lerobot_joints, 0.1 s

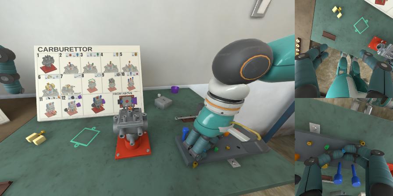R joints 59 59 -69 122 -114 82 149, 344 -188 19, 0 0 -100, -27 96 0, 0, tips 0 -10 129, 12 9 130, -12 6 129. L joints 89 79 -71 125 -80 86 -4, 370 235 220, 1 0 -100, 34 -94 0, 80, tips 0 49 146, 12 -48 146, -12 -48 146. Torso joints 480. Base. Head -9 29. Camera 198 -14 281, 87 -13 -48, -15 -99 0
{"right_j1.pos": 58.8, "right_j2.pos": 59.2, "right_j3.pos": -68.9, "right_j4.pos": 121.8, "right_j5.pos": -114.0, "right_j6.pos": 82.2, "right_j7.pos": 149.2, "right_grip.pos": 0, "right_thumb_x.pos": 0.0, "right_thumb_y.pos": -9.5, "right_thumb_z.pos": 129.5, "right_index_x.pos": 11.5, "right_index_y.pos": 9.1, "right_index_z.pos": 130.4, "right_middle_x.pos": -11.5, "right_middle_y.pos": 5.6, "right_middle_z.pos": 129.4, "left_j1.pos": 89.5, "left_j2.pos": 79.3, "left_j3.pos": -71.1, "left_j4.pos": 125.0, "left_j5.pos": -80.4, "left_j6.pos": 85.6, "left_j7.pos": -4.3, "left_grip.pos": 63, "left_thumb_x.pos": 0.0, "left_thumb_y.pos": 49.1, "left_thumb_z.pos": 145.7, "left_index_x.pos": 11.5, "left_index_y.pos": -48.0, "left_index_z.pos": 146.5, "left_middle_x.pos": -11.5, "left_middle_y.pos": -48.0, "left_middle_z.pos": 146.5, "t1.pos": 479.7, "forward.pos": 0.0, "left.pos": 0.0, "turn_left.pos": 0.0, "pan.pos": -8.6, "tilt.pos": 28.6}

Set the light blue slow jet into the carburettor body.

{"right_j1.pos": 58.9, "right_j2.pos": 59.3, "right_j3.pos": -68.7, "right_j4.pos": 122.0, "right_j5.pos": -113.8, "right_j6.pos": 82.4, "right_j7.pos": 149.2, "right_grip.pos": 0, "right_thumb_x.pos": 0.0, "right_thumb_y.pos": -7.1, "right_thumb_z.pos": 127.7, "right_index_x.pos": 11.5, "right_index_y.pos": 6.1, "right_index_z.pos": 129.4, "right_middle_x.pos": -11.5, "right_middle_y.pos": 5.7, "right_middle_z.pos": 129.4, "left_j1.pos": 89.5, "left_j2.pos": 79.3, "left_j3.pos": -71.1, "left_j4.pos": 125.0, "left_j5.pos": -80.4, "left_j6.pos": 85.6, "left_j7.pos": -4.3, "left_grip.pos": 64, "left_thumb_x.pos": 0.0, "left_thumb_y.pos": 49.4, "left_thumb_z.pos": 145.7, "left_index_x.pos": 11.5, "left_index_y.pos": -47.7, "left_index_z.pos": 146.3, "left_middle_x.pos": -11.5, "left_middle_y.pos": -47.7, "left_middle_z.pos": 146.3, "t1.pos": 479.6, "forward.pos": -0.1, "left.pos": 0.0, "turn_left.pos": 0.0, "pan.pos": -8.4, "tilt.pos": 28.6}
